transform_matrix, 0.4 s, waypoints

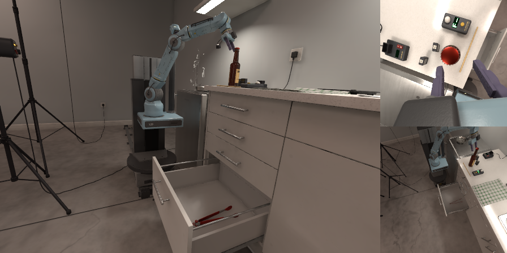R 482 404 949, 43 25 -87, 50 -87 -1, 52. Camera 1413 -293 738, -88 40 -25, 41 91 5
matrix: 0.754 0.501 0.425 0.482 0.431 -0.866 0.255 0.404 0.496 -0.009 -0.869 0.949; gripper: 0.052

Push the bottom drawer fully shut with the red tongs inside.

matrix: 0.721 0.550 0.420 0.467 0.463 -0.835 0.298 0.342 0.515 -0.020 -0.857 0.977
